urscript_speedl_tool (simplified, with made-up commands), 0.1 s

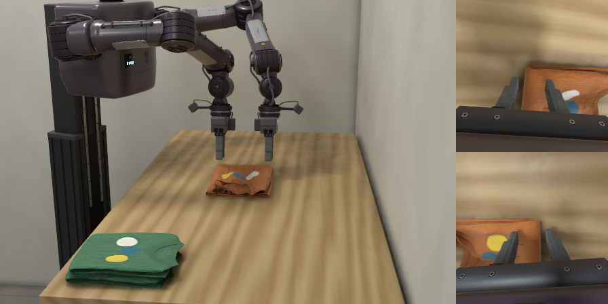R -30 530 1835, -3 99 -15, 10 15 98, 43. L 118 530 1815, -2 99 -16, -12 -16 -98, 42. Base. Camera 1393, 0 27 96, 100 1 0

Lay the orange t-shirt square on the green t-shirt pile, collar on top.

right: speedl(in_tool([-0.007, -0.004, 0.020, 0.00, 0.00, 0.00]), a=5)
right: rq_move(154)
left: speedl(in_tool([-0.007, 0.002, 0.031, 0.00, 0.00, 0.00]), a=5)
left: rq_move(158)
set_base([0.000, 0.000, 0.00])
